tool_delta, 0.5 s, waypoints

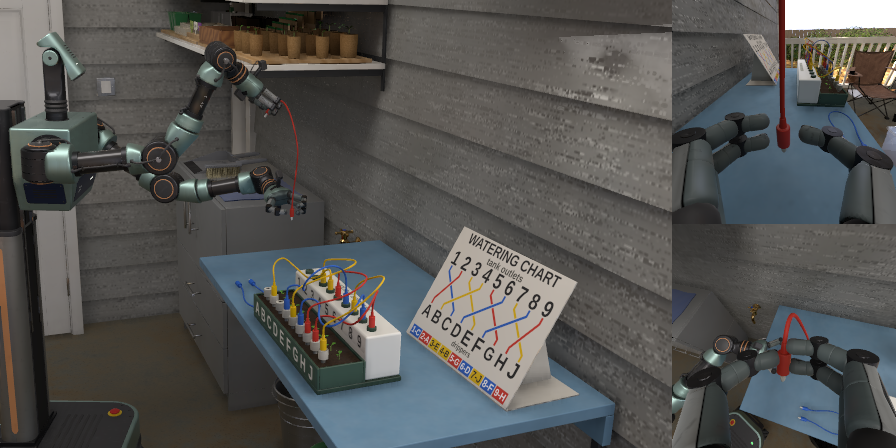R -171 360 2357, 56 68 47, 64 0 -77, 6, tips 0 -13 128, 12 10 130, -12 11 130. L -113 669 2394, 45 20 -87, -89 6 -45, 28, tips 0 23 130, 12 -22 131, -12 -22 131. Base. Camera 842, 1 28 96, 100 -2 0

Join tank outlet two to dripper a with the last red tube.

R500500500500500500494t500512493i500491495m500488494 L501499503502501502488t500494500i500506500m500506500 B500500500
